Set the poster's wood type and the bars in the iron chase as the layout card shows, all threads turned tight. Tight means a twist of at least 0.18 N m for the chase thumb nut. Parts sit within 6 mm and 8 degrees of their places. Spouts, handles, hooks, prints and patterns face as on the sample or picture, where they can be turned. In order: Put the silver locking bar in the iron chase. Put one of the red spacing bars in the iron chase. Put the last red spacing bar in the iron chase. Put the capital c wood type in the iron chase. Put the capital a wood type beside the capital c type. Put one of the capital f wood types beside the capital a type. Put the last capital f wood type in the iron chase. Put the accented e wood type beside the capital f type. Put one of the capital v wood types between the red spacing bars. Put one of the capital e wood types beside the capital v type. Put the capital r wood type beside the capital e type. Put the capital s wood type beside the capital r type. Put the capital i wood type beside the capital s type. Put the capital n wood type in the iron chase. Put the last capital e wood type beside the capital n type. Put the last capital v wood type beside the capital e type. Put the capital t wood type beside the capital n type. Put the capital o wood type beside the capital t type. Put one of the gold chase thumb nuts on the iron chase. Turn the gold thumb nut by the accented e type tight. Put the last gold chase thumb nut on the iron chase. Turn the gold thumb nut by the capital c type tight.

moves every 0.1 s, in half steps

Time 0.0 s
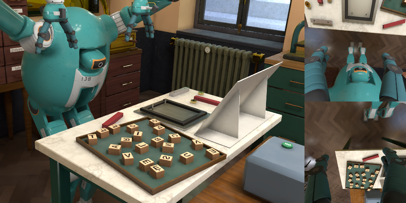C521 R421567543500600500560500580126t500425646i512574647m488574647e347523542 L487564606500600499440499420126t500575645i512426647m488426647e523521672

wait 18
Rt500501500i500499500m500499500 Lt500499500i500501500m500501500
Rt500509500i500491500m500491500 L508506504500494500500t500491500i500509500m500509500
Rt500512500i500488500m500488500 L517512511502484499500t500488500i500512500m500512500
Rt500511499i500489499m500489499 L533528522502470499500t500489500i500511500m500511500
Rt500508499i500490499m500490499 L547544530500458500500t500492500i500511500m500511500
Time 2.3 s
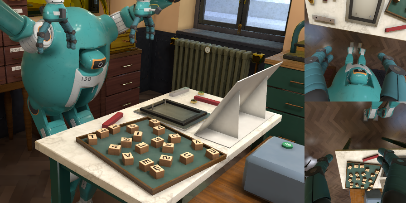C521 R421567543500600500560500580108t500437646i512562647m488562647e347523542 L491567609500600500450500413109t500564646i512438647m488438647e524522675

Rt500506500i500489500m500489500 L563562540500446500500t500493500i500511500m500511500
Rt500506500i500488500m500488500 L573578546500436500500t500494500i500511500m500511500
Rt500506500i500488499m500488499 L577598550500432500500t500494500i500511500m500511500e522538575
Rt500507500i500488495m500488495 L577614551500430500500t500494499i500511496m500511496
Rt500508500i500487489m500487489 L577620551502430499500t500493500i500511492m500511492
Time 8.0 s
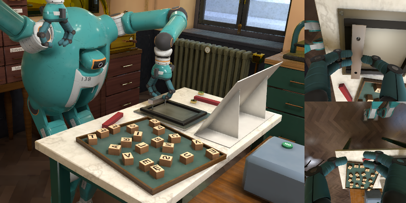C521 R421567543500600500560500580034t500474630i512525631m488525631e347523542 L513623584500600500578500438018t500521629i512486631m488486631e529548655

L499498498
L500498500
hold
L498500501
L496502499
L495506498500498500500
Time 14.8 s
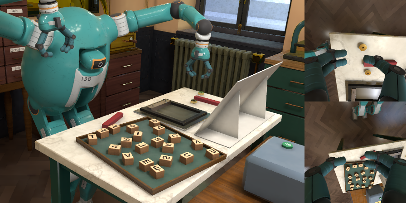C521 R423573538512598514566482573040t500471630i512528631m488528631e345539532 L558614642500600500579500438035t500526630i512474631m488474631e532545712

R519510506502496499500e521512482
R518510509503494501500
R518506509501494502500
R518506509499496503500
R516504509497496503500
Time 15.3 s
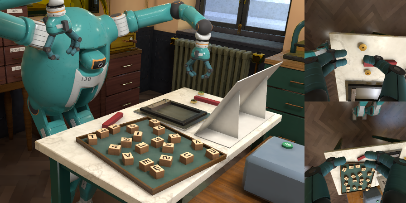C521 R428576540511598515563482576040t500471630i512528631m488528631e351541527 L558614642500600500579500438035t500526630i512474631m488474631e532545712

R514502510495496504500e525492491
R513502508495496504500e522486497
R511500509495496504500e523482498
R511500507494496506500e520482497
R508498506491498505500e517480500
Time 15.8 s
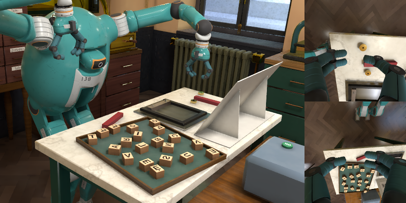C521 R432576543506599511560488579040t500471630i512528631m488528631e357538525 L558614642500600500579500438035t500526630i512474631m488474631e532545712

R506500504493498505500e513482502
R505498502492498503500
R504496501492500503500
R503498501493500505500e510484503
R501496502495500504500e506484504
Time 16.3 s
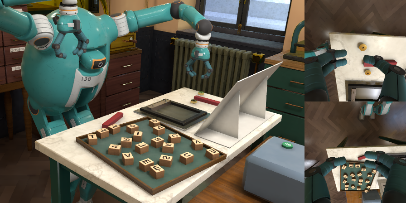C521 R433576543502600504560496580040t500471630i512528631m488528631e361533526 L558614642500600500579500438035t500526630i512474631m488474631e532545712

R501496502494500502500e504486505
R500498500e503490503
R500498500496500501500e503492503
Re503494501
R500500500498500501500
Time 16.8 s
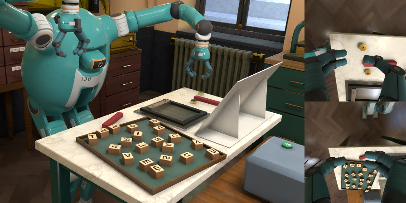C521 R433575543500600500560500580040t500471630i512528631m488528631e362531526 L558615642500600500579500438035t500526630i512474631m488474631e532545712

hold
hold
hold
R506500500500492500500t500505500i500497500m500497500
R513500500500482500500t500506500i500495500m500495500
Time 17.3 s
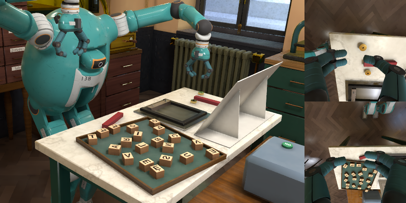C521 R434575543500600500558500581038t500472630i512527631m488527631e362530526 L558614642500600500579500438035t500526630i512474631m488474631e532545712

R525508500500464500500i500495500m500495500e525502491
R536518500500448500500t500504498i500497498m500497498e538506487
R546536499500432500500t500500499i500498500m500498500
R555550500500420500500t500501499i500496499m500496499
R558570501500416500500t500506497i500492498m500492498
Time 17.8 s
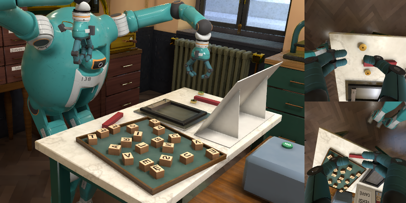C521 R444582543500600500509500600027t500477628i512522630m488522630e372530524 L558614642500600500579500438035t500526630i512474631m488474631e532545712

R559586500500414500500t500501500i500499500m500499500
R559602499500414500500t500498502i500503501m500503501
R559610499500414500500e569522486
R558604501502414499500e570528488
R558592501501416497500e569528493
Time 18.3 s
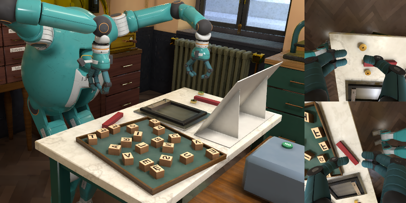C521 R458607543499600500441499581027t500477629i512521630m488521630e391536520 L558614642500600500579500438035t500526630i512474631m488474631e532545712

R551574499499426498500
R540556499499440498500
R528538501499456498500
R517522500499474498500
R508510499500488500500
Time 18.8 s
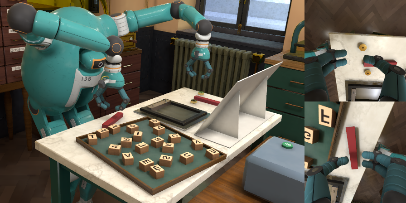C521 R469623543500600500407500536028t500477630i512522630m488522630e403542519 L558614642500600500579500438035t500526630i512474631m488474631e532545712

hold
hold
hold
R502502499
R503508497
R505518496
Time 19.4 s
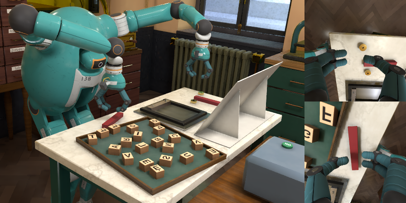C521 R470624543500600500406500533028t500477630i512522630m488522630e404542519 L558614642500600500579500438035t500526630i512474631m488474631e532545712

R505524496
R504526499
R502524499
R500518500
R500514500
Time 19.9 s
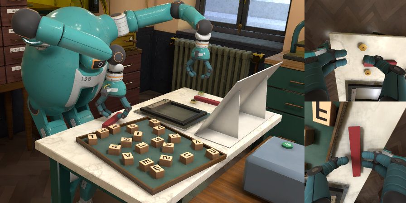C521 R471631542500600500406500533028t500477630i512522630m488522630e406545519 L558614642500600500579500438035t500526630i512474631m488474631e532545712

hold
hold
hold
Rt500506500i500495500m500495500
hold
hold
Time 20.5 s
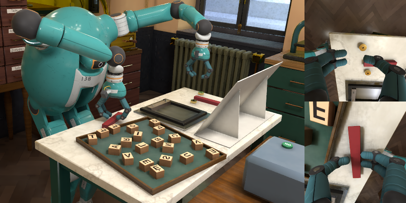C521 R471632542500600500406500534021t500481630i512519630m488519630e406546518 L558614642500600500579500438035t500526630i512474631m488474631e532545712

Rt500503500i500495500m500495500
Rt500502500i500495500m500495500
Rt500498499i500500501m500500501
Rt500502497i500498498m500498498
Rt500506496i500496497m500496497
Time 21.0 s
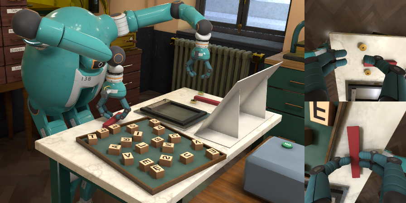C521 R471632542500600500406500534015t500483628i512515630m488515630e406546518 L558614642500600500579500438035t500526630i512474631m488474631e532545712

Rt500509495i500492496m500492496
Rt500507497
Rt500499503i500500502m500500502
Rt500499504i500499503m500499503
Rt500501504i500498503m500498503
Rt500503501i500496501m500496501
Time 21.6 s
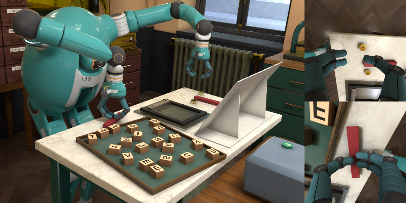C521 R471632542500600500406500534002t500490629i512509630m488509630e406546518 L558614642500600500579500438035t500526630i512474631m488474631e532545712

Rt500499500i500501500m500501500
R500498500t500487500i500514500m500514500
R500494500t500486500i500515500m500518500
R500492500t500490500i500511500m500512500
R500494500m500504500
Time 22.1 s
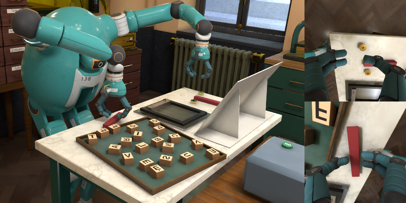C521 R471631542500600500406500534028t500477629i512521630m488523630e405545519 L558614642500600500579500438035t500526630i512474631m488474631e532545712

hold
hold
R502500499
hold
R502500499
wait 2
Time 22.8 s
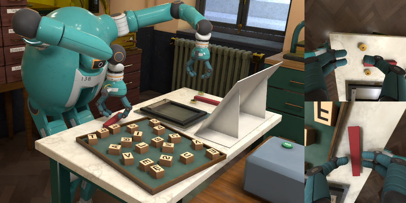C521 R471630542500600500406500534029t500477629i512522630m488522630e406545519 L558614642500600500579500438035t500526630i512474631m488474631e532545712

R500504500
R502508499
R502510499
R500508500
R500506500
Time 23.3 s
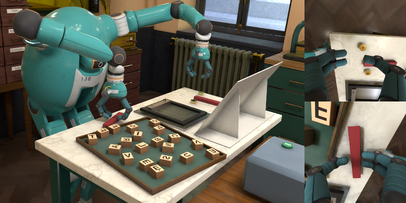C521 R472632542500600500406500534029t500477629i512522630m488522630e406546518 L558614642500600500579500438035t500526630i512474631m488474631e532545712

R500504500
hold
hold
hold
Rt500506500i500495500m500495500
hold
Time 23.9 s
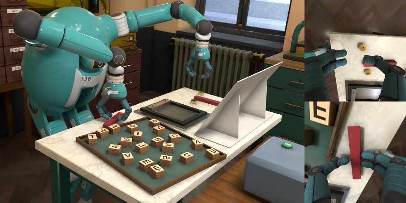C521 R472633542500600500406500534024t500479629i512520631m488520630e406546518 L558614642500600500579500438035t500526630i512474631m488474631e532545712

Ri500495500m500495500
Ri500495500m500495500
Rt500497500i500495500m500495500
Rt500499499i500499499m500499499
Rt500502498
Rt500505498i500499499m500499499
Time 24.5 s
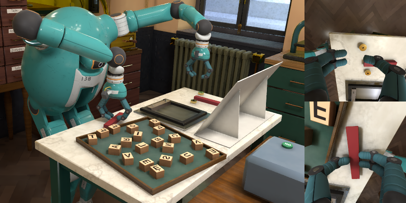C521 R472633542500600500406500534018t500481629i512516630m488516630e406546518 L558614642500600500579500438035t500526630i512474631m488474631e532545712

R500496500t500504499i500497499m500497499
R500488500
R501474502
R501458502t500504499i500496499
R511454507500502500500t500505498m500496499
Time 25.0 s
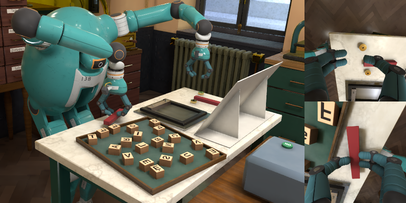C521 R472629542500600500406500534017t500481629i512515630m488515630e405544519 L558614642500600500579500438035t500526630i512474631m488474631e532545712

R529462515500504500500
R553476530500508500500t500506497i500495498m500495498
R580490546500514500500e582496529
R599498559500518500500t500508496i500494497m500494497e604496544
R615500568500520500500
